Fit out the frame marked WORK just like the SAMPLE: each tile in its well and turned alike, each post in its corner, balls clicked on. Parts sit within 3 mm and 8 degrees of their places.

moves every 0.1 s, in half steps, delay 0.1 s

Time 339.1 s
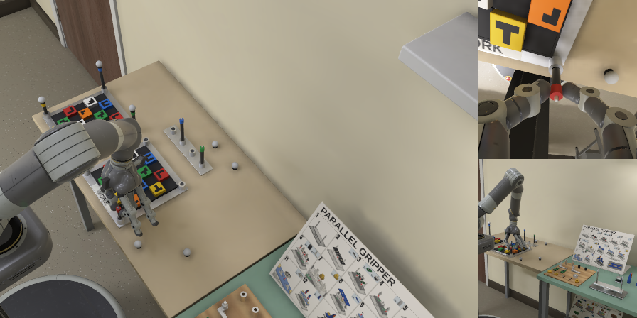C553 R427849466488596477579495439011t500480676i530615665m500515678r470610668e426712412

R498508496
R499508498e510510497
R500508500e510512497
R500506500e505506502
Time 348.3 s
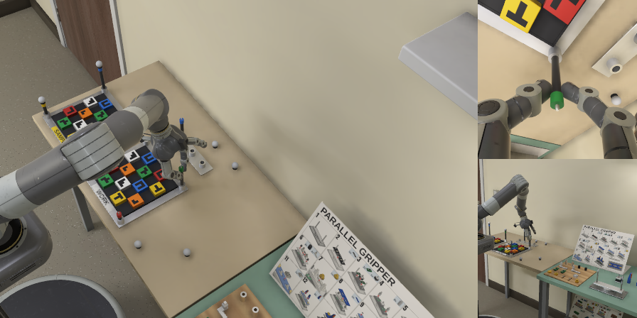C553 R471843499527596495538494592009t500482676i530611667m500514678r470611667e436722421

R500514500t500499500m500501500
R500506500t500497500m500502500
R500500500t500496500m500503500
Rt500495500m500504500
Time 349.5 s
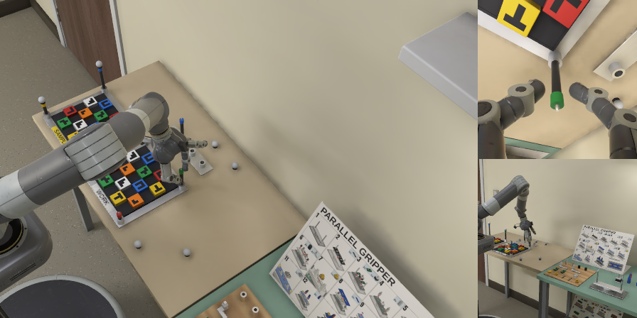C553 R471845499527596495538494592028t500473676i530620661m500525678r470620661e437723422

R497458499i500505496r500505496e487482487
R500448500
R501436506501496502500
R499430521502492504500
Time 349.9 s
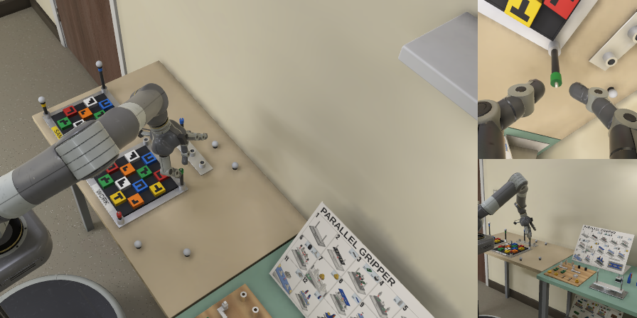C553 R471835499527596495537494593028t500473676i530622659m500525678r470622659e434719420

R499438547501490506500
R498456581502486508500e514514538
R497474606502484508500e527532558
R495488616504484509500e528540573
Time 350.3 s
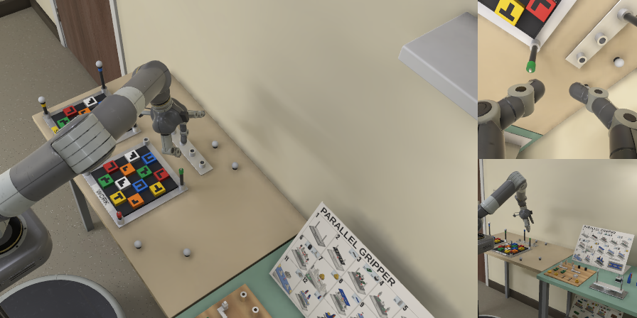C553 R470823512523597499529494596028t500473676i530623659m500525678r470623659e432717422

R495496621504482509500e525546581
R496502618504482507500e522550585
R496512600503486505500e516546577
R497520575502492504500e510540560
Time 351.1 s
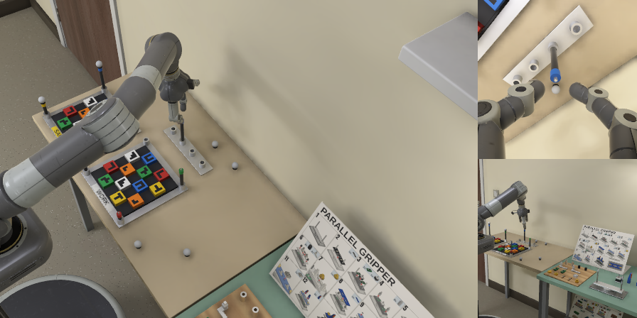C553 R469827546514599504514494599029t500473676i530623658m500525678r470623658e439734449

hold
hold
R500518500
R500538500
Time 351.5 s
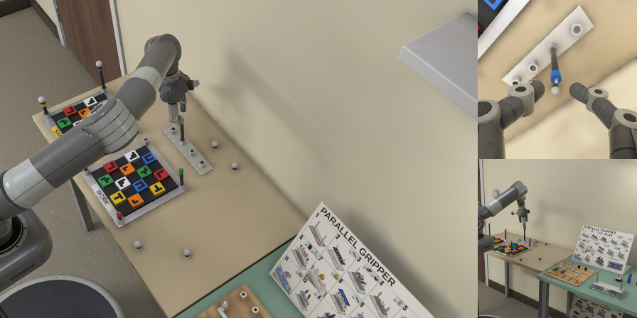C553 R469828546515599505513493599029t500473676i530623658m500525678r470623658e439734449

R500546500
R500542500t500505500m500495500
R499530498t500506500m500494500
R499520498t500506500m500494500
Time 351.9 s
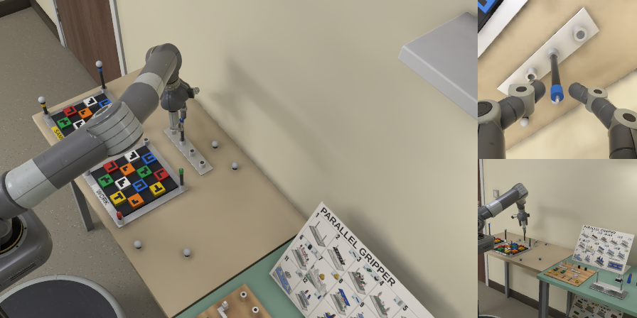C553 R469838546515599505513493599025t500475676i530623658m500523679r470623658e441738450

R500508500t500506500m500494500
R500502500t500506500m500494500
Rt500506500m500494500
Rt500506500m500494500
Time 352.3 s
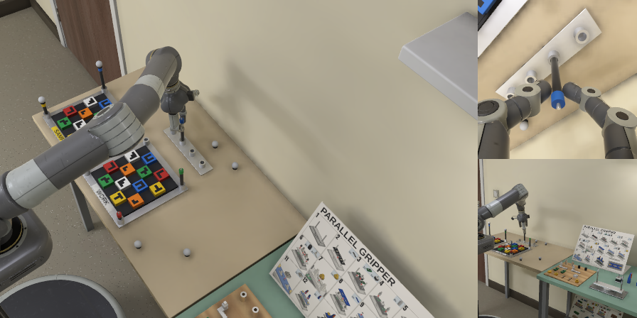C553 R469840546515599505513493599011t500481676i530623658m500516679r470623658e441739451

Rt500502499i500501499m500497499
Rt500503498i500499501m500494497r500499501
Ri500497503r500497503
Ri500496503r500496503
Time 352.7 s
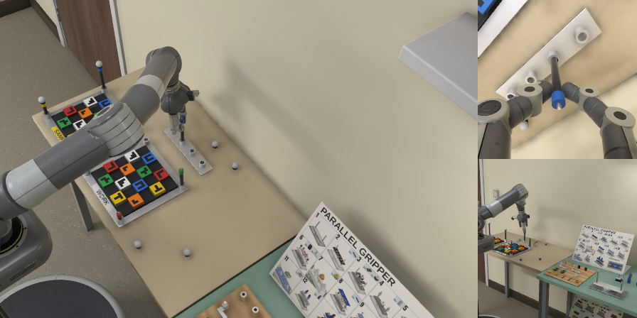C553 R469840546515599505513493599008t500483676i530622660m500514679r470622659e442739450

Ri500496503r500496503
R500498500i500497502r500497503
R500488500i500495504r500494504e502500495
R500474500i500494504
R499462498
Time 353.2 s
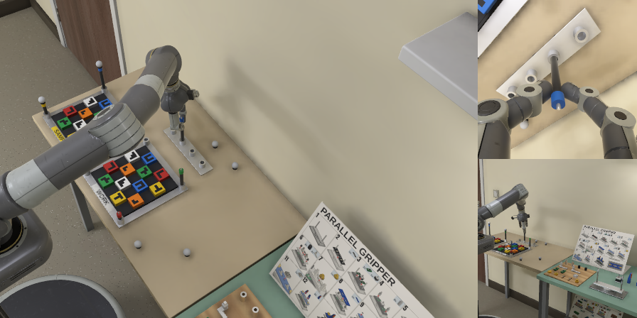C553 R469838546515599505513493599008t500483676i530616664m500514678r470615665e442739450

R491456500r500497502
R466458499i500498501
R440460496
R411466493e479462488
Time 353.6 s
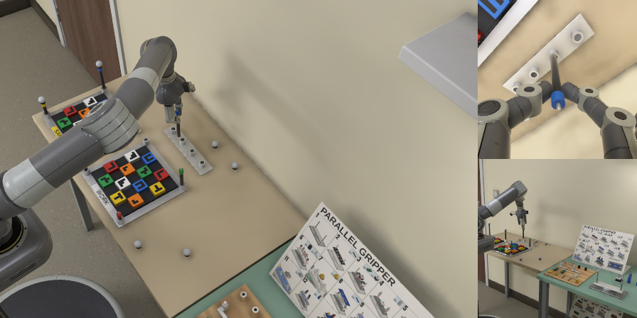C553 R464829546515599505513493599008t500483676i530611667m500514678r470611667e439734449

R398474493e478466491
R405488494e480472496
R421500495
R452510497
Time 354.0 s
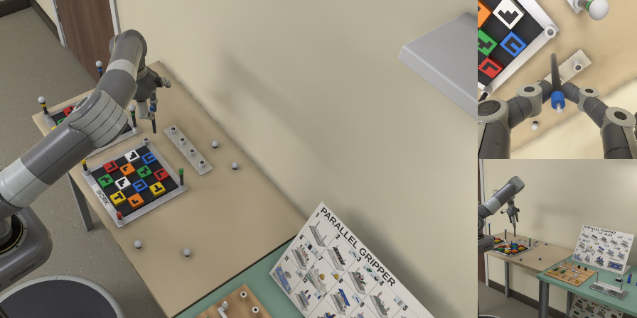C553 R443824544515599505513493599008t500483676i530610668m500514678r470611668e434726446

R481516498
R497520499
R500518500
hold
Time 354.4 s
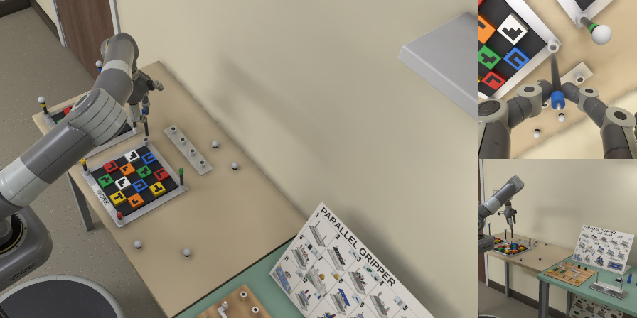C553 R439828544515599505513493599008t500483676i530610668m500514678r470611668e433725447

hold
hold
hold
R492510502
R486520503
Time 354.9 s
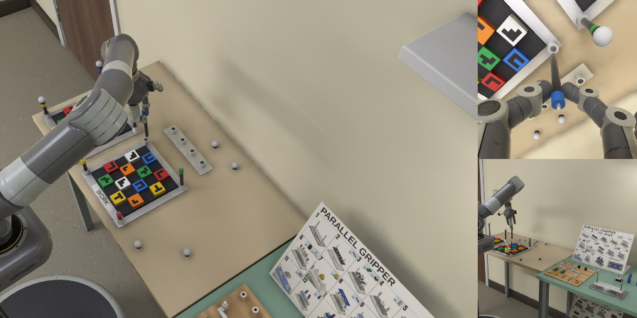C553 R439829544515599505513493599008t500483676i530610668m500514678r470611668e434726448

R490518503
R498512501
R504508498
R504506498
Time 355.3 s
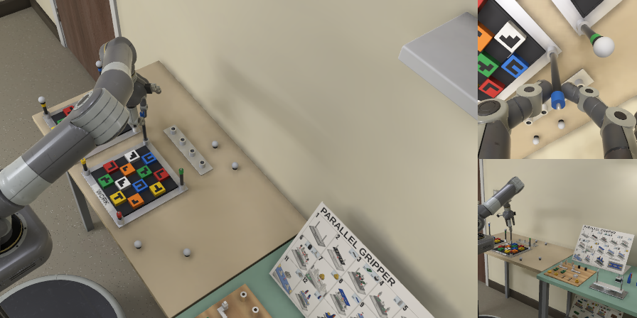C553 R437832544515599505513493599008t500483676i530610668m500514678r470611668e434727449

R502506499
R502508499
R502510499
R500510500
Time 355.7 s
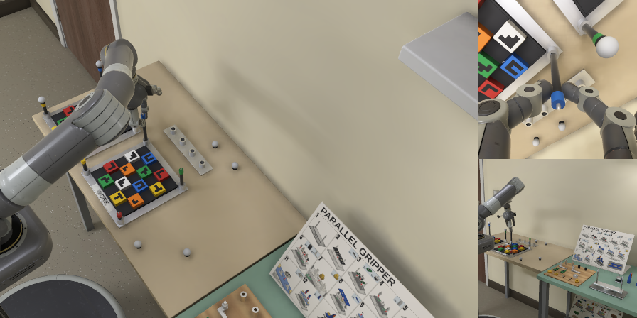C553 R438834544515599505513493599008t500483676i530610668m500514678r470611668e435728450

hold
hold
hold
R500510500e507510501
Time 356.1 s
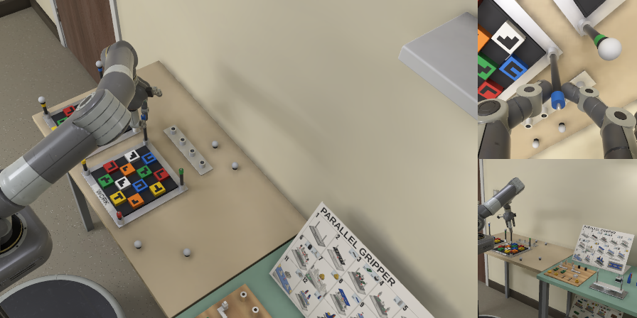C553 R438835544515599505513493599008t500483676i530610668m500514678r470611668e435728450

R500520500t500502499m500497499e510516502
R500520500t500501500m500499500
R500514500t500499500m500501500
Rt500498500m500502500
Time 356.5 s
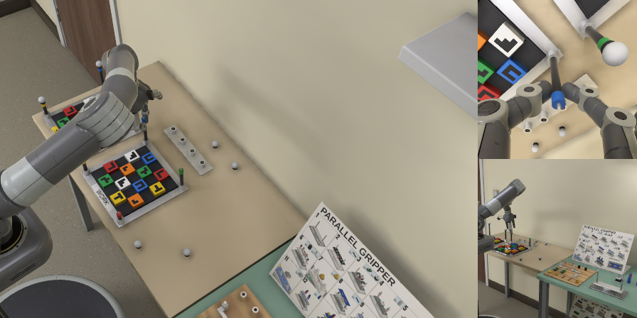C553 R438839544515599505513493599009t500482676i530610668m500515679r470611668e436731450

R500500500t500496500m500503500
Rt500495500m500504500
Rt500492500i500507495m500509500r500507495
Rt500494500i500511492r500510493
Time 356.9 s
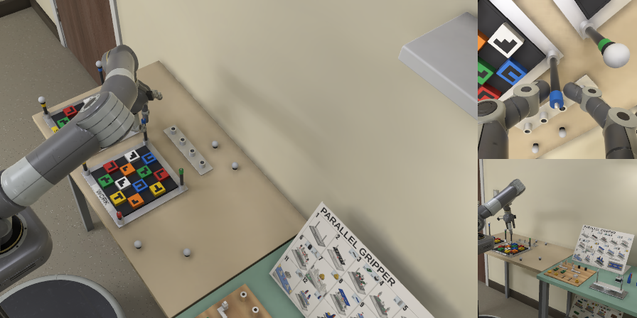C553 R438839544515599505513493599017t500478676i530610668m500518679r470611668e436731451

Ri500511492m500505500r500511492
Ri500508494r500508494
Ri500505496
Rr500502498
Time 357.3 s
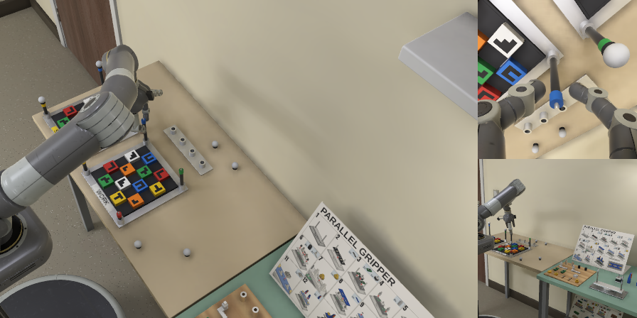C553 R438839544515599505513493599028t500474676i530622659m500524679r470623659e436731451

hold
Ri500501499r500502498
R500496500r500503497
R500484500
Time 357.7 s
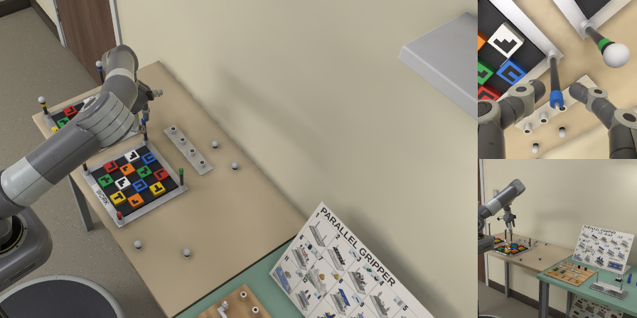C553 R438839544515599505513493599028t500473676i530624657m500524679r470622659e436731451

R500470500
R504458498
R515460499500496500500t500497500m500503500r500504496
R545480500500488500500
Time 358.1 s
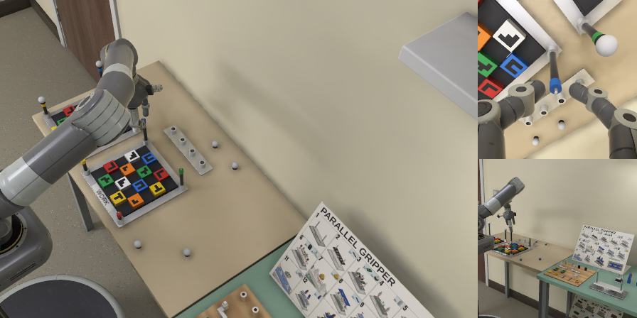C553 R438832544515599505513493599028t500473676i530625657m500524679r470622659e435728449

R574502501497480499500e521522487
R603518500497468499500
R618528499499458498500
R620534498501452497500
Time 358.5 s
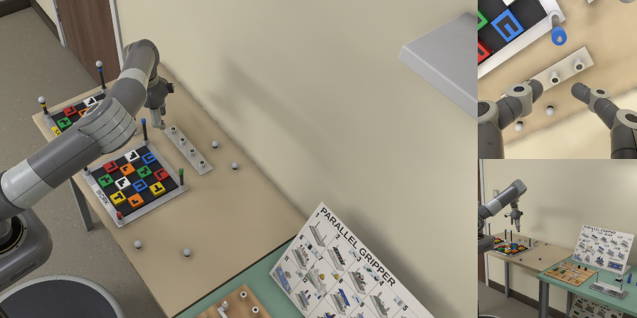C553 R453832544514599506497494600033t500471676i530625657m500527679r470622659e438731447

R620538498500450496500e536558491
R619542501500452496500e535566498
R614550501500454496500e531570504
R598558500501460497500
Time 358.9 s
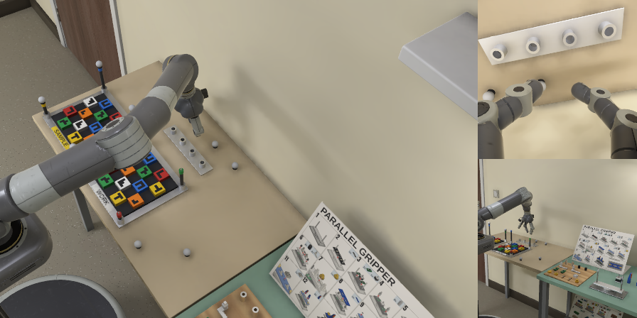C553 R483842544512599511457495590033t500471676i530625657m500527679r470622659e446744445

R579560501501470497500
R546550502503482496500
R516534501503492496500
R500516500501498497500
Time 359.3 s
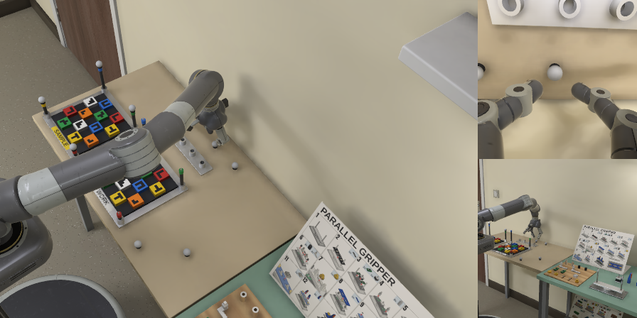C553 R497854544510599514440495580033t500471676i530625657m500527679r470622659e450758448

hold
hold
hold
hold
R500502500
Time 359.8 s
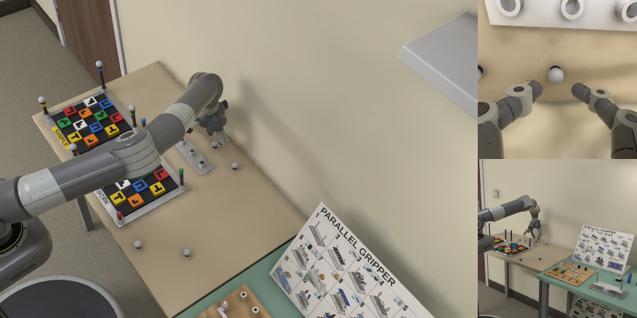C553 R497855544511598514440495580033t500471676i530625657m500527679r470622659e450759448

R500512500
R500522500
R500528500
R500528500t500505500m500494500r500503498
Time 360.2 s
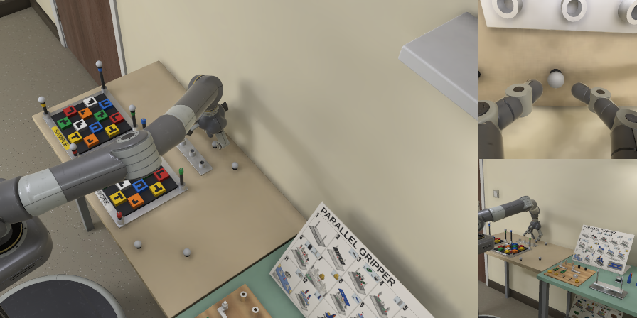C553 R497858544511598514440495580033t500471676i530625657m500527679r470622659e451760448

R500522500t500512500m500488500
R500512500t500503499i500498502m500496498r500501499
R500506500t500503499i500501500m500496499r500501499
Rt500502499i500499500m500496499
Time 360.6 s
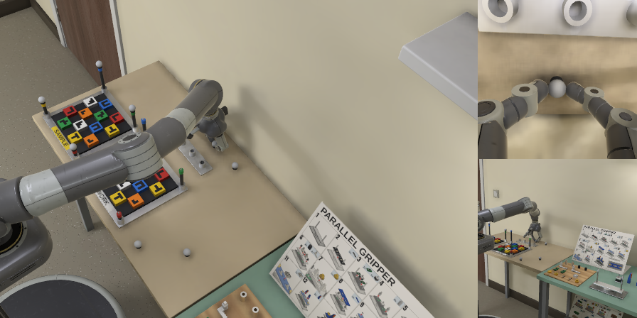C553 R497862544511598514440495580021t500477676i530624657m500520678r470624657e451762449

Rt500504499i500498502m500494499r500497503
Ri500497503m500495499r500495504
Ri500499501r500495504
Ri500499501
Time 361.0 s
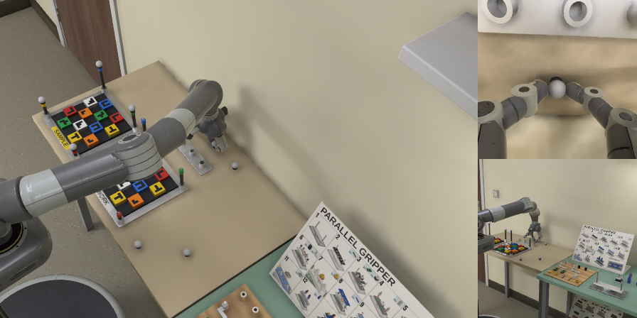C553 R497862544511598514440495580019t500477676i530621660m500519678r470621661e451762449

Rr500496503
R500498500
R500486500
R496470500e499486494
R482446500e496468487
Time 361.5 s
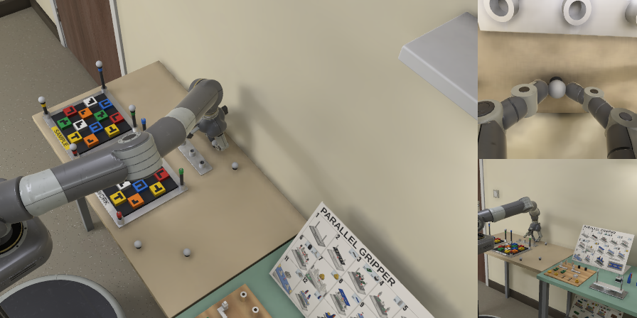C553 R497860544511598514440495580019t500477676i530620661m500519678r470616664e451762449

R466428499e489450483
R442420500e485436479
R419422498e480430479
R408428499e477432480
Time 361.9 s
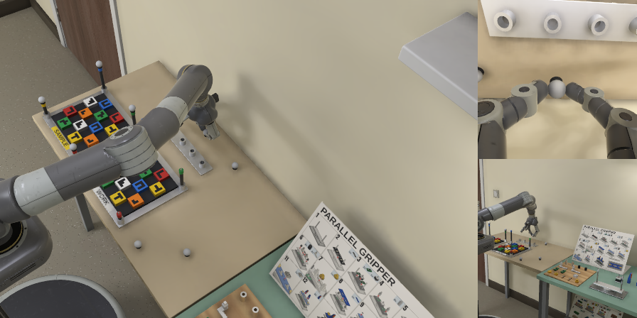C553 R487845544512598515440495580019t500477676i530620661m500519678r470616664e449752445

R403436499e475438481
R400442501e473442487
R397444500e472446489
R394448499e471450492
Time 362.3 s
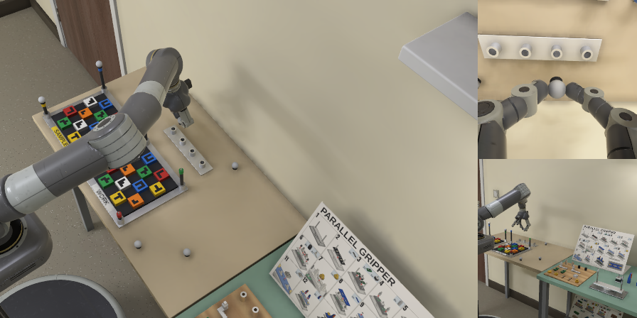C553 R465831544512598515440495580019t500477676i530620661m500519678r470616664e443737441

R394454499e470454495
R402462500e472462498
R415472500e477470503
R444492499e488484504
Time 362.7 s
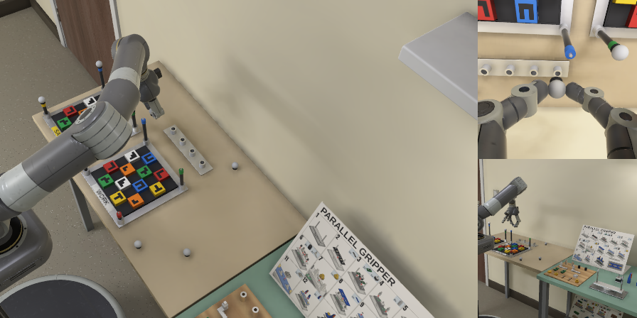C553 R443822544512598514440496580019t500477676i530620661m500519678r470616664e437727439

R469508500e498498505
R489516501e503506505
R497516499e504508504
R500510500
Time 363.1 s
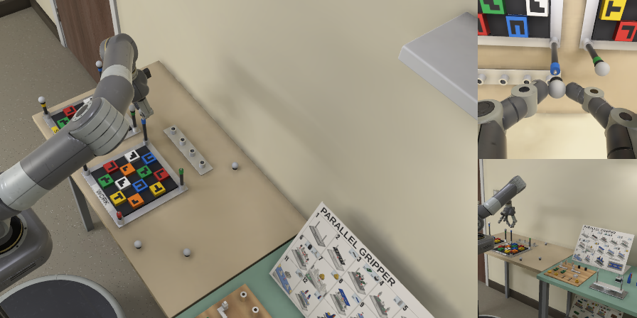C553 R437823544511598514440496580019t500477676i530620661m500519678r470616664e435725440

hold
hold
hold
R501504497t500504499m500492497
R500510496503500501500t500511497i500498501m500482493r500498502
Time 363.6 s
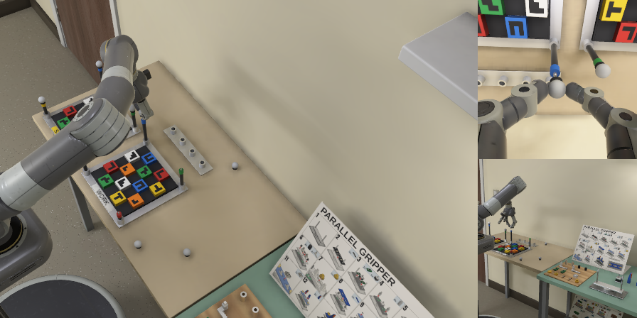C553 R437824544511598514440495580019t500477676i530620661m500519678r470616664e436725440

R498512496t500519493i500496503m500470486r500494504
R499512498t500524490i500494505m500464482r500492505
R502512504i500492506r500492505
R504512504i500492506r500492505
